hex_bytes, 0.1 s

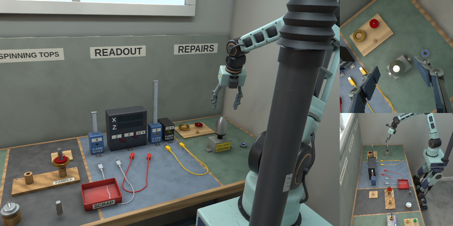R 252 401 1097, -1 93 37, 100 0 2, 80. Base. Camera 621, 1 38 93, 100 -3 0

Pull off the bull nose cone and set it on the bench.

7FC7F98068008008006C0800800800
